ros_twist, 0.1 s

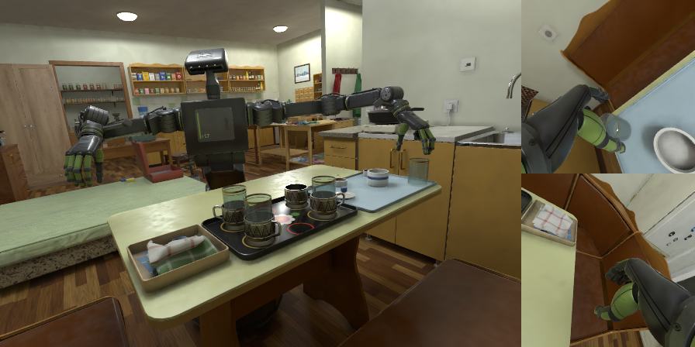R 529 -322 155, 14 0 -99, 99 8 14, 60, tips 15 10 125, 21 84 125, 4 85 126, -12 84 122, -28 87 109. L 384 729 142, -1 -1 -100, -89 -45 1, 92, tips 15 7 124, 24 -100 125, 7 -100 125, -10 -40 66, -22 -39 59. Base. Camera 1335 141 328, -97 4 -23, 5 100 -7

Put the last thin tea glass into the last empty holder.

right_twist: {linear: {x: 0.000, y: 0.000, z: 0.000}, angular: {x: 0.00, y: 0.00, z: 0.00}}
right_gripper: {position: 0.060}
right_thumb: {thumb_x: 0.000, thumb_y: 0.000, thumb_z: 0.000}
right_index: {index_x: 0.000, index_y: 0.000, index_z: 0.000}
right_middle: {middle_x: 0.000, middle_y: 0.000, middle_z: 0.000}
right_ring: {ring_x: 0.000, ring_y: 0.000, ring_z: 0.000}
right_little: {little_x: 0.000, little_y: 0.000, little_z: 0.000}
left_twist: {linear: {x: -0.038, y: 0.085, z: -0.033}, angular: {x: 0.00, y: 0.00, z: 0.00}}
left_gripper: {position: 0.093}
left_thumb: {thumb_x: 0.000, thumb_y: 0.000, thumb_z: 0.000}
left_index: {index_x: 0.000, index_y: 0.000, index_z: 0.000}
left_middle: {middle_x: 0.000, middle_y: 0.000, middle_z: 0.000}
left_ring: {ring_x: 0.000, ring_y: 0.000, ring_z: 0.000}
left_little: {little_x: 0.000, little_y: 0.000, little_z: 0.000}
cmd_vel: {linear: {x: 0.000, y: 0.000}, angular: {z: 0.00}}
